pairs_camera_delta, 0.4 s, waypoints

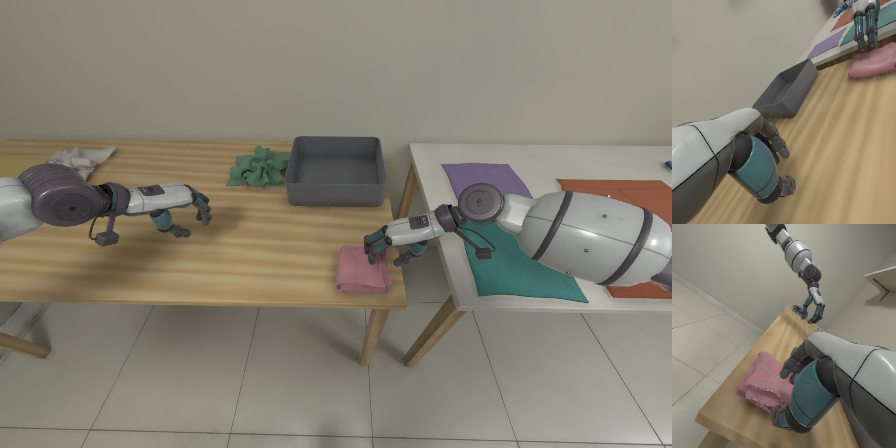R 130 91 656, -28 62 73, -96 -20 -19, 49, tips 21 23 153, 30 93 155, 6 93 154. L -364 3 647, 0 52 85, -64 66 -40, 31, tips 22 -33 153, 30 -84 154, 6 -84 154. Base. Head 0 49. Camera 1393, 0 -66 -75

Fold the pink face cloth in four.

R: position x=-8 y=+21 z=+23 rotation rx=-0.2 ry=+4.6 rz=-4.0 grip=-1 thumb thumb_x=+0 thumb_y=+0 thumb_z=+0 index index_x=+0 index_y=+0 index_z=+0 middle middle_x=+0 middle_y=+0 middle_z=+0 | L: position x=+0 y=+0 z=+0 grip=+1 thumb thumb_x=+0 thumb_y=+0 thumb_z=+0 index index_x=+0 index_y=-1 index_z=+0 middle middle_x=+0 middle_y=+0 middle_z=+0 | base forward=+0 left=+0 turn_left=+0.0
